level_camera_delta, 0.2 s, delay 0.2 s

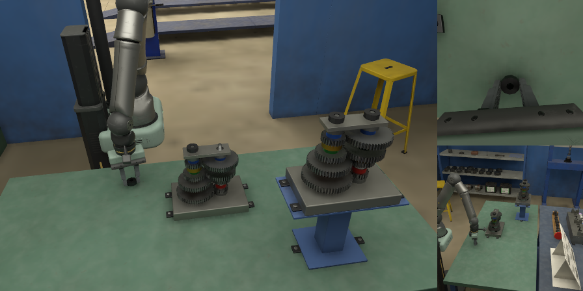R -313 780 982, 0 100 0, -93 0 -36, 33. Base. Camera 797, -1 55 84, 100 2 0

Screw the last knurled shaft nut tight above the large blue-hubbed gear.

R526452498500461500467 B500500500
